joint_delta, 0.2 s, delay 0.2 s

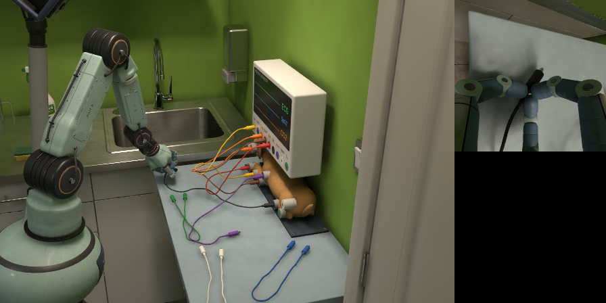R joints -46 26 132 24 -22 40, 344 355 26, 47 37 -80, 85 -43 30, 6, tips 0 -13 131, 9 5 131, -9 6 131. Torso joints 282. Camera 130 -1302 887, 23 88 -43, 97 -25 -1

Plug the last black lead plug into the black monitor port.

R498475501532521468498t500502500i499500500m500499500
